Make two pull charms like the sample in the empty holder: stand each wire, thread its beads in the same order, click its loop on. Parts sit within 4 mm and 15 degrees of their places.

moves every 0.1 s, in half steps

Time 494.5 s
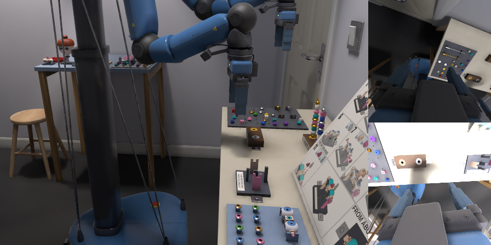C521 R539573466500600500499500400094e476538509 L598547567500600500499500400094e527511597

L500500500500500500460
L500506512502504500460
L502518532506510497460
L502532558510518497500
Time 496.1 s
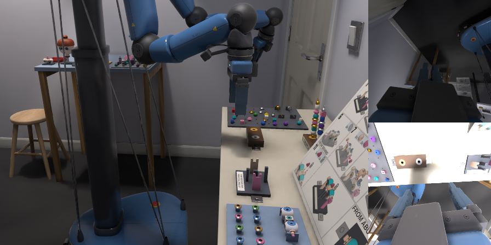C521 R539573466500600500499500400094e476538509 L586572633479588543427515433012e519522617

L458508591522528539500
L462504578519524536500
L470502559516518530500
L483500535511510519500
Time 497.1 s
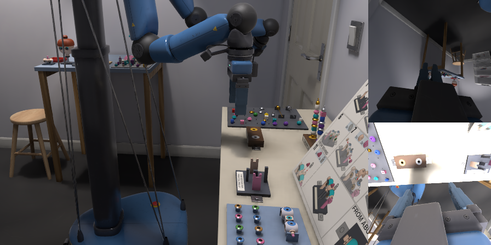C521 R539573466500600500499500400094e476538509 L577574652465571561413500450012e519523620

B501497487
B502493475
B503490462
B504487451
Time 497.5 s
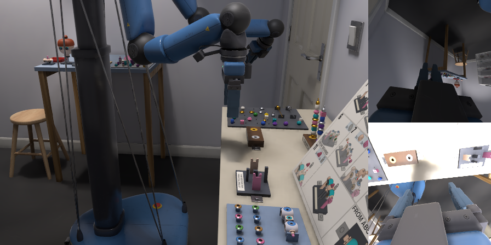C521 R532573458500600500492500400094e472538504 L583574641469571563410500456012e523523612

B505485442
B505483435
B504481430
B504480427
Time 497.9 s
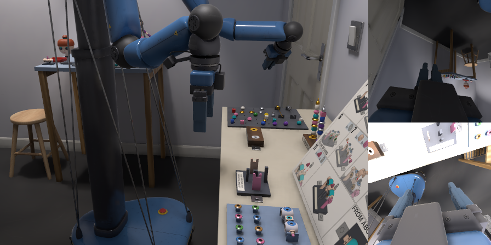C521 R511573435500600500473500404094e461538493 L597574604482571568403500475012e531523589

B505481425
B505482426
B505482430
R500498502 B504483436
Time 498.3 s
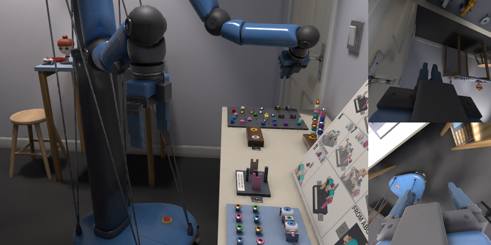C521 R481573415500600500452500412094e445538483 L602574561498571571400500497012e536523561

B504485443
B504488453
B503491464
B502494476
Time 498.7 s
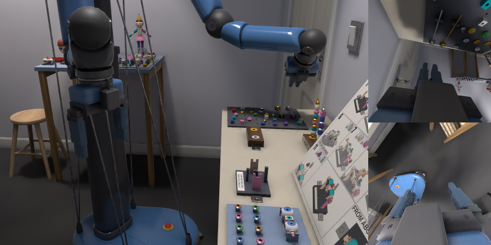C521 R460573407500600500440500420094e434538479 L601573534508571570401500511012e535523542

B501497489
hold
hold
L500500502
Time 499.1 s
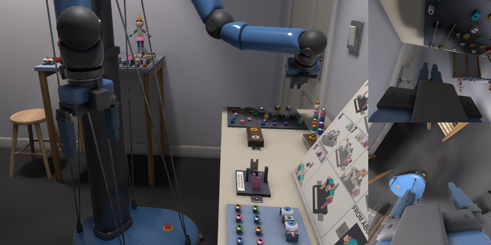C521 R456573406500600500438500422094e432538478 L600574529510571570401500514012e534523540

hold
hold
L499518506
L500542516
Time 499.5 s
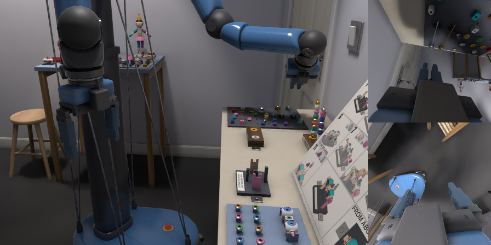C521 R456573406500600500438500422094e432538478 L600575529510571570401500514012e534523540

L503566524
L504578528
L503572524
L502558518
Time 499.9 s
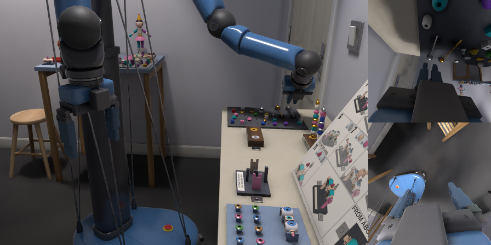C521 R456573406500600500438500421094e432538478 L601589534510571570401500514012e536522541

L501542510
L498532502
L498518500
hold
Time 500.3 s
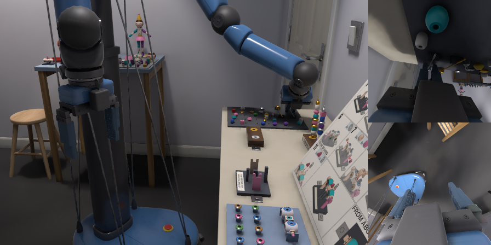C521 R456573406500600500438500422094e432538478 L601598536510571570401500514012e539520539

hold
L500500500500498500488
hold
hold
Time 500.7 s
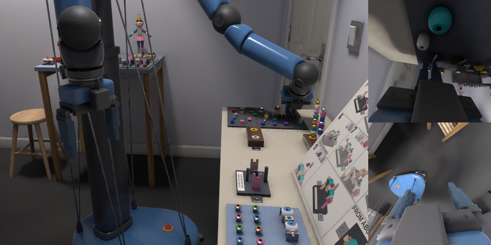C521 R456573406500600500438500422094e432538478 L601598536509571570401500513011e540519539

hold
hold
hold
hold
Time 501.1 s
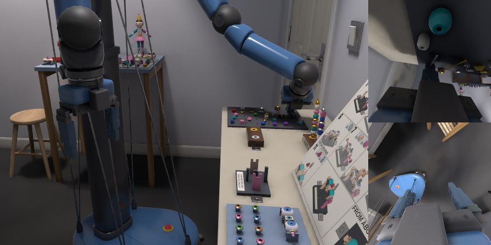C521 R456573406500600500438500422094e432538478 L601598536509571570401500513001e540519539

L500478500
L497458496498500500500
L485458480488500502500
L470470462478500503500
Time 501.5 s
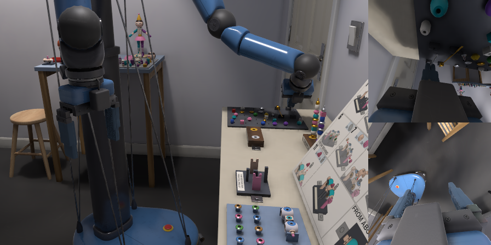C521 R456573406500600500438500422094e432538478 L600592534509574567401500513001e535524542

L455480440466500505500
L442488419454500506500
L437492410450500507500
L435492408448500507500
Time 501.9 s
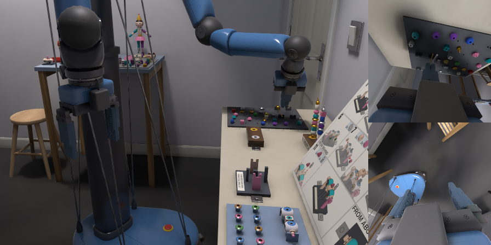C521 R456573406500600500438500422094e432538478 L588588518506591541401500514001e525530547

L434488406448500507500
L434486406448500507500
L434486404447500509500
L434486404447500509500
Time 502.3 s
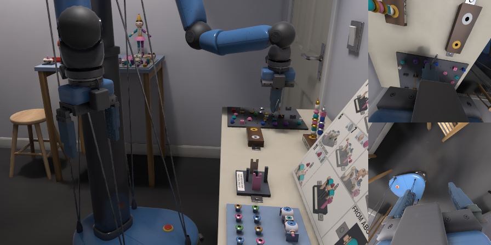C521 R456573406500600500438500422094e432538478 L575586500502600508401501514001e517534552

L434484404447498507500
L436484406448498507500
L442486415453500509500
L452490428459500508500
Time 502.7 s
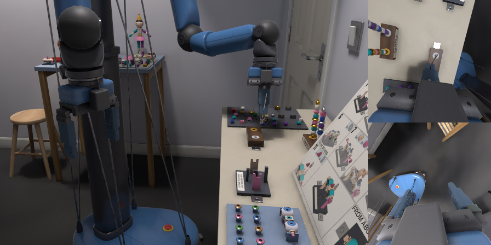C521 R456573406500600500438500422094e432538478 L561582479496595470401500514001e510536557

L467508452472500504500
L484524474484500502500
L494520489
hold
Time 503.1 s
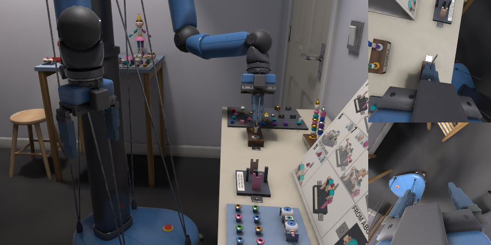C521 R456573406500600500438500422094e432538478 L555585470493589454401500514001e508537559

L500500500
hold
hold
L500504500
L500510500
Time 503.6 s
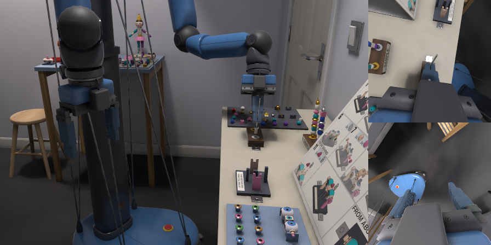C521 R456573406500600500438500422094e432538478 L555586470493588454401500514001e508537559

L500512500
L500510500
L500508500500498500500
L500508500
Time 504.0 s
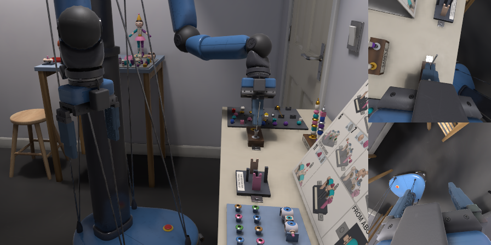C521 R456573406500600500438500422094e432538478 L555588470494588454401500513001e508537559

hold
L500502500496500501500
L500502500492500501500
L501502504488500502500
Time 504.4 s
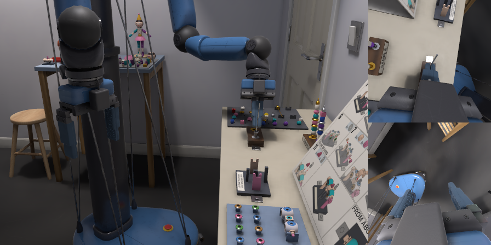C521 R456573406500600500438500421094e432538478 L555589470493586450401500513001e507537560

L501502506484500502500
L501504506484500500500
L501504506484500500500
L501506506486500502500
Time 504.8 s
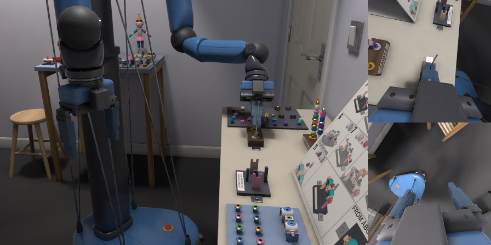C521 R456573406500600500438500422094e432538478 L555589472492579440401500513001e505538564

L501506506486500502500
L501508506488500502500
L501508506490500501500
L501506504490500501500
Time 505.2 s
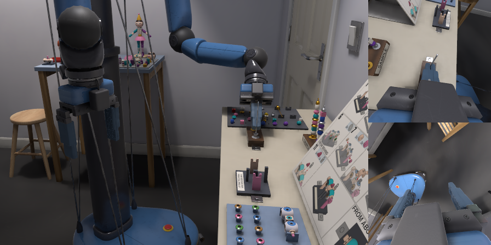C521 R456573406500600500438500422094e432538478 L555591472491574433401500513001e503538567

L501506504490500501500
hold
hold
L500500502500500500523
hold
